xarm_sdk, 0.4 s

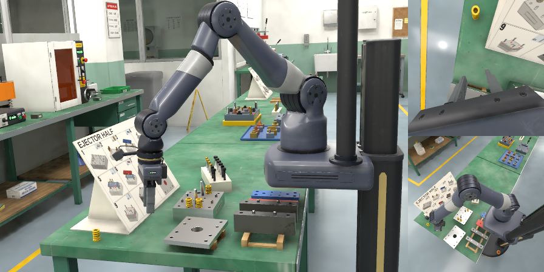R 459 342 95, 8 4 -100, 49 -87 0, 44. Base. Camera 12 1453 531, 24 -95 -21, -97 -24 -5
arm.set_servo_cartesian([459.0, 342.3, 95.0, 179.9, -5.3, 29.1])
arm.set_gripper_position(339)
base.move(0.0, 0.0, 0.0)

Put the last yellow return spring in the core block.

arm.set_servo_cartesian([483.0, 355.1, 90.9, 179.7, -6.1, 11.8])
base.move(0.2, 0.0, 0.0)
